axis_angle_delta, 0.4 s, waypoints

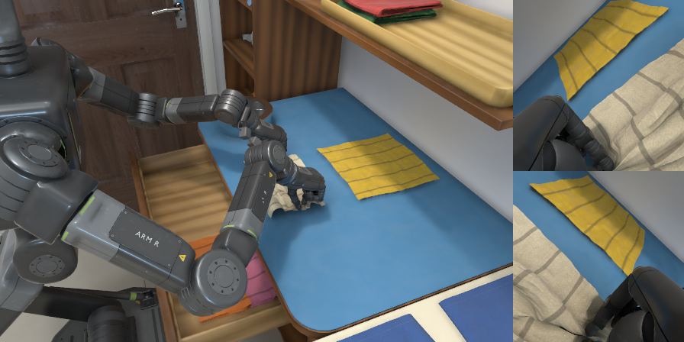R 568 -76 777, 8 1 -100, 99 13 8, 2, tips 15 27 125, 18 43 123, 6 44 70, -10 41 63, -21 40 56. L 561 121 774, 8 -1 -100, -99 13 -8, 0, tips 6 -37 122, 19 -35 119, 6 -44 70, -10 -41 63, -21 -39 57. Base. Camera 222 -772 1470, 24 76 -61, 95 -32 -3

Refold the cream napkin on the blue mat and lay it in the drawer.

right position: 0.6 -0.1 -0.3; rotation: -0.74 0.66 -0.15 0.6; gripper: 0.0; thumb: 0.1 1.2 -0.3; index: 0.1 -0.4 -0.2; middle: 0.0 0.0 -0.5; ring: 0.0 0.2 -0.5; little: 0.0 0.2 -0.4
left position: 0.4 0.1 0.0; rotation: 0.36 0.93 0.02 0.7; thumb: 1.0 -0.2 0.1; index: -0.1 -0.4 0.2; middle: 0.0 0.0 -0.5; ring: 0.0 -0.1 -0.5; little: 0.0 -0.1 -0.4
base: 0.0 0.0 0.0
